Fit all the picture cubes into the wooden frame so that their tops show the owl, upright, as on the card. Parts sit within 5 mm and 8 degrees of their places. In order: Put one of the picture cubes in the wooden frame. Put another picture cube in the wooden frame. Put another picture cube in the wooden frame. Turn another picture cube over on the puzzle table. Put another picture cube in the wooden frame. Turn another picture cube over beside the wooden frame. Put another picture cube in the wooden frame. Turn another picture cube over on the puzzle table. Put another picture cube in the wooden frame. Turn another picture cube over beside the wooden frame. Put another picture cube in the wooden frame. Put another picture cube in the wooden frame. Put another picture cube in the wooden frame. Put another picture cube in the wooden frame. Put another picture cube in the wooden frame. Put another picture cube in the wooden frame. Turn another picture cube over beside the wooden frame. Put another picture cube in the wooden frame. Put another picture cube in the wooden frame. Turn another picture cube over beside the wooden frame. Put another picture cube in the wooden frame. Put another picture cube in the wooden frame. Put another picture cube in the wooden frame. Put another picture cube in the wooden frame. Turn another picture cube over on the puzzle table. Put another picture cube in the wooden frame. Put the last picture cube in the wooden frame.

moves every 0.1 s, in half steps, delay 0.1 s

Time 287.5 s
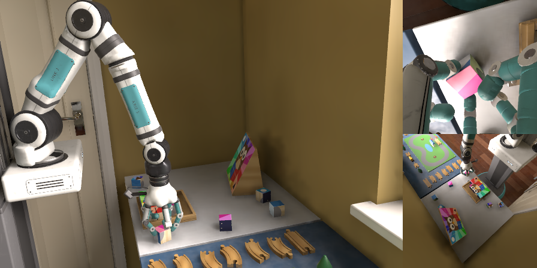C516 R460655514500600500580500560038t500468648i526492608m514520647r486520647l475492608e422497517

Rt500513495m498493497r503493498
Rt500513494m498492497r503491497
Rt500514493m497490496r503490495
hold
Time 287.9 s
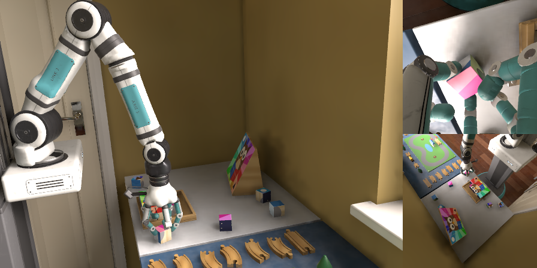C516 R460655514500600500580500560037t500469647i526492608m514520647r487520648l475492608e422497517

hold
R500480500
R498456501
R502422511499504503500
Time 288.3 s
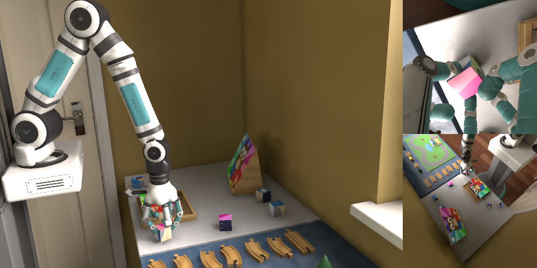C516 R460651514500600500580500560036t500469646i526492608m513520647r487520647l475492608e418495517

R508402523498508508500
R525424556494520520500
R536462584489532531500
R545490605484538537500
